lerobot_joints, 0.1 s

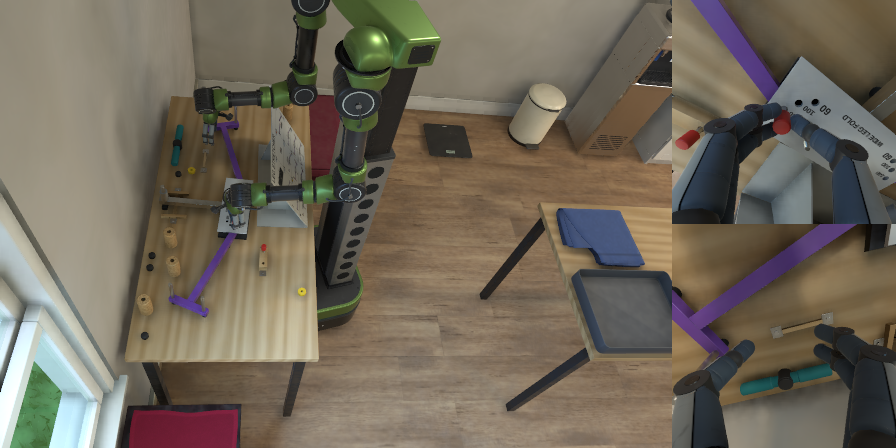R joints 7 -8 96 -35 -98 -75, 380 -313 917, 2 5 -100, 40 91 6, 62, tips 0 -40 146, 12 39 147, -12 39 147. L joints -15 -12 93 36 -66 106, 373 86 880, 0 4 -100, 21 -98 -4, 8, tips 0 14 145, 12 -11 146, -12 -11 146. Torso joints 831. Base. Camera 579 1161 2446, -29 -51 -81, -94 31 15
{"right_j1.pos": 7.0, "right_j2.pos": -8.3, "right_j3.pos": 95.8, "right_j4.pos": -35.3, "right_j5.pos": -97.9, "right_j6.pos": -74.8, "right_grip.pos": 49, "right_thumb_x.pos": 0.0, "right_thumb_y.pos": -40.2, "right_thumb_z.pos": 145.7, "right_index_x.pos": 11.5, "right_index_y.pos": 39.4, "right_index_z.pos": 146.9, "right_middle_x.pos": -11.5, "right_middle_y.pos": 39.2, "right_middle_z.pos": 146.8, "left_j1.pos": -15.1, "left_j2.pos": -12.5, "left_j3.pos": 93.1, "left_j4.pos": 36.4, "left_j5.pos": -65.8, "left_j6.pos": 106.0, "left_grip.pos": 6, "left_thumb_x.pos": 0.0, "left_thumb_y.pos": 13.8, "left_thumb_z.pos": 144.6, "left_index_x.pos": 11.5, "left_index_y.pos": -11.1, "left_index_z.pos": 146.0, "left_middle_x.pos": -11.5, "left_middle_y.pos": -11.3, "left_middle_z.pos": 146.0, "t1.pos": 831.5, "forward.pos": 0.0, "left.pos": 0.0, "turn_left.pos": 0.0}

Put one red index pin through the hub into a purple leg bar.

{"right_j1.pos": 7.0, "right_j2.pos": -8.3, "right_j3.pos": 95.8, "right_j4.pos": -35.3, "right_j5.pos": -97.9, "right_j6.pos": -74.8, "right_grip.pos": 50, "right_thumb_x.pos": 0.0, "right_thumb_y.pos": -40.5, "right_thumb_z.pos": 145.7, "right_index_x.pos": 11.5, "right_index_y.pos": 39.8, "right_index_z.pos": 147.0, "right_middle_x.pos": -11.5, "right_middle_y.pos": 39.6, "right_middle_z.pos": 146.8, "left_j1.pos": -15.1, "left_j2.pos": -12.2, "left_j3.pos": 91.5, "left_j4.pos": 36.8, "left_j5.pos": -64.8, "left_j6.pos": 105.2, "left_grip.pos": 0, "left_thumb_x.pos": 0.0, "left_thumb_y.pos": 6.9, "left_thumb_z.pos": 141.4, "left_index_x.pos": 11.5, "left_index_y.pos": -5.2, "left_index_z.pos": 143.8, "left_middle_x.pos": -11.5, "left_middle_y.pos": -5.4, "left_middle_z.pos": 143.8, "t1.pos": 831.5, "forward.pos": 0.0, "left.pos": 0.1, "turn_left.pos": 0.0}
